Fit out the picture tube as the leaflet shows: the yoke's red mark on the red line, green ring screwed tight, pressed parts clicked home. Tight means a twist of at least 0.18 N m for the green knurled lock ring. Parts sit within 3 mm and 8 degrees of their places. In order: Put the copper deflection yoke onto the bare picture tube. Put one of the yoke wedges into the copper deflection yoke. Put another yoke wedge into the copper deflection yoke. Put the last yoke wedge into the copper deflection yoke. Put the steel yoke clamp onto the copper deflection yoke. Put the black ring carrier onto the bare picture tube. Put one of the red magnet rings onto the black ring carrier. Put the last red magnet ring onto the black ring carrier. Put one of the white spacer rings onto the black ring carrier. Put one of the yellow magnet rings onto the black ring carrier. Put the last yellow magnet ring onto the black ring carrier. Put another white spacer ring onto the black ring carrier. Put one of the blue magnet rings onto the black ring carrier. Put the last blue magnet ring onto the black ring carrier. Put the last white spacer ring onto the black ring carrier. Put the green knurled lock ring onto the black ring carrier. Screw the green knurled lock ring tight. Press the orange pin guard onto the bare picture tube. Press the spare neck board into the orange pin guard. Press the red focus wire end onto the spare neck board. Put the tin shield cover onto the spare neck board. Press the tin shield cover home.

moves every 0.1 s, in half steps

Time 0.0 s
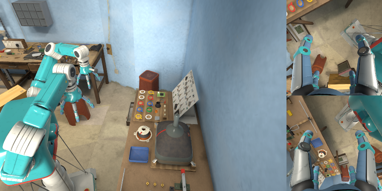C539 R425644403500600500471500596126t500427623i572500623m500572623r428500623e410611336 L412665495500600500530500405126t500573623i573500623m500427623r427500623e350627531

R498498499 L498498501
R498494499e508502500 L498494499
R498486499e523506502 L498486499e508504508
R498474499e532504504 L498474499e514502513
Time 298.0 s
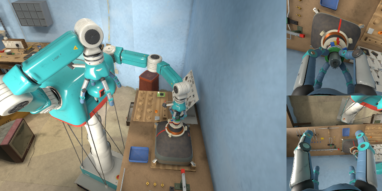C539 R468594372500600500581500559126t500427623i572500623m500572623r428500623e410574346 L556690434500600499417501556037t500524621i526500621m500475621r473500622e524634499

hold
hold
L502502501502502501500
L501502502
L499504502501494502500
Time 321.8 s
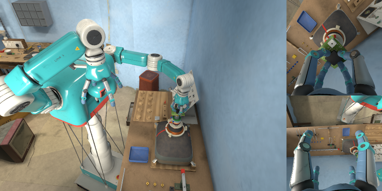C539 R469594371500600500581500559126t500427623i572500623m500572623r428500623e410574346 L557677433498600501507500600029t500521623i522500623m500478622r479500622e523630496

L499508502
L498508501
L498508501
L498506501
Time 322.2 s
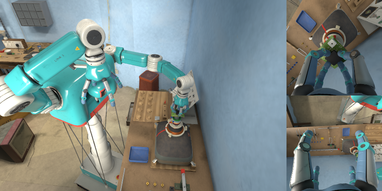C539 R469594371500600500581500559126t500427623i572500623m500572623r428500623e410574346 L557679433498600501507499600029t500521623i522500623m500478622r479500622e523632496

L498504501
hold
Lt500490495i485500493m500514494r512500495
Lt500489495i483500492m500516493r514500494
Lt500487494i482500491m500518492r516500493
L498502501
L498506501
L498510501
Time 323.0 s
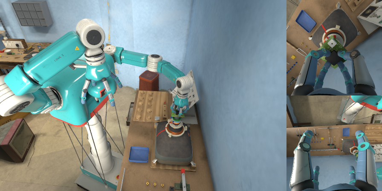C539 R468594372500600500581500559126t500427623i572500623m500572623r428500623e410574346 L557680433499600500507500600029t500521622i521500622m500479622r479500622e523632496

L498516501
L499522502
L499526502r517500492
L500528500
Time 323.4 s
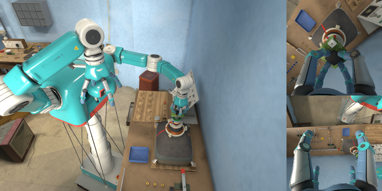C539 R468594372500600500581500559126t500427623i572500623m500572623r428500623e410574346 L557680433499600500507500600029t500521622i521500622m500479622r479500622e523632497

hold
hold
hold
L500510500
L500494500
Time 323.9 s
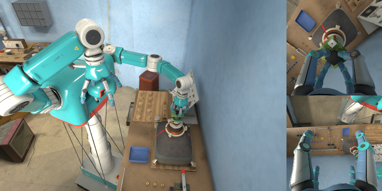C539 R468594372500600500581500559126t500427623i572500623m500572623r428500623e410574346 L557680433499600501507499600029t500521622i521500622m500479622r480500622e523632496

L501490502
hold
hold
L498492501
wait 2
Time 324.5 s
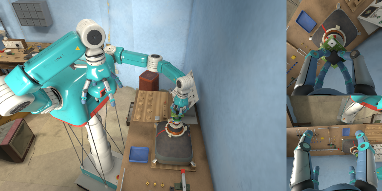C539 R469594372500600500581500559126t500427623i572500623m500572623r428500623e410574346 L557680433498600501507500600029t500521622i522500622m500479622r480500622e523632496

L498496501
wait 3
Lt500489495i484500493m500515493r514500494
Lt500495499i493500498m500507498r506500498
Lt500501500i501500500m500499500r499500500
L498478507t500502500i502500500m500498500r498500500
L498456515500502500500t500503500i503500500m500497500r497500500
L495462551500504500500t500506500i505500500m500495500r495500500
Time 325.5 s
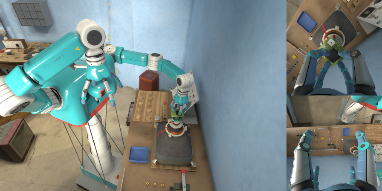C539 R469594371500600500581500559126t500427623i572500623m500572623r428500623e410574346 L557675435498600500508500600033t500523623i523500622m500477623r478500622e523630498

L491486593500504500500t500499501i499500501m500501501r500500501
L490504620500506500500t500495500i496500500m500504500r503500501
L490512627501506502500t500495500i496500500m500504500r503500501
L489534617501506502500t500496500i495500500m500505500r505500500
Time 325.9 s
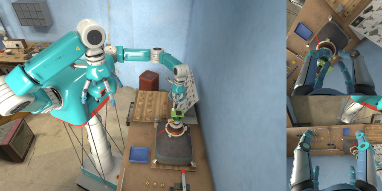C539 R469594372500600500581500559126t500427623i572500623m500572623r428500623e410574346 L556675458499600500512500599030t500521623i522500623m500478623r478500623e528631524

L490560604500508500500t500497499i496500499m500504499r504500499
L491574600500508500500t500498500i499500500m500501500r502500500
L492576597500506500500t500497499i496500499m500504499r505500499
L492578595500506500500t500492497i490500496m500511496r511500496
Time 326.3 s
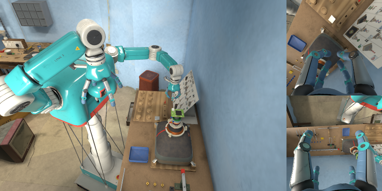C539 R469594372500600500581500559126t500427623i572500623m500572623r428500623e410574346 L554691481499600500517500599024t500518623i520500623m500481623r481500623e525638547

L492578595500506500500t500501500i499500500m500501500r500500501
L492576595500506500500t500502501m500498501r497500501
L492578597500508500500
L492578595500508500500t500502501
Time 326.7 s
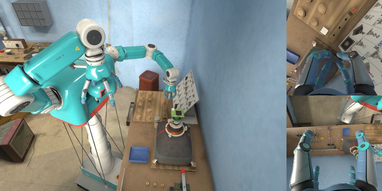C539 R469594372500600500581500559126t500427623i572500623m500572623r428500623e410574346 L553708502499600500522500598022t500518623i517500622m500483623r482500623e517643564

L492578597500506500500i501500501r499500500
L494576595500506500500
L494578597500506500500
L494578597500506500500
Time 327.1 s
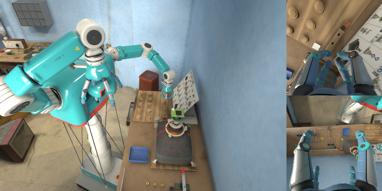C539 R469594372500600500581500559126t500427623i572500623m500572623r428500623e410574346 L552727523499600500527500596024t500519623i519500623m500481623r481500623e509646575

L494576595500506500500
L495578590499506498500
L499578581499506498500
L506568556500504500500
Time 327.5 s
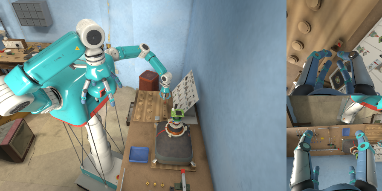C539 R469594372500600500581500559126t500427623i572500623m500572623r428500623e410574346 L551744543499600500531501595024t500519623i519500623m500481623r481500623e503651580

L513554526500504500500
L510530506
L504508501
L500498500
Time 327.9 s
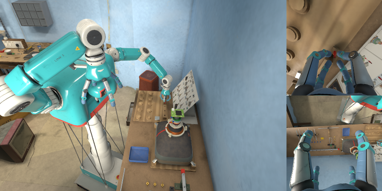C539 R469594372500600500581500559126t500427623i572500623m500572623r428500623e410574346 L553752546499600500533501594024t500519623i519500623m500481623r481500623e504656578

hold
hold
hold
hold
L502496499
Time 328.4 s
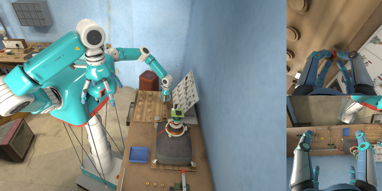C539 R469594372500600500581500559126t500427623i572500623m500572623r428500623e410574346 L553752546499600500533500594024t500519623i519500623m500481623r481500623e504656578

hold
hold
hold
L499516498
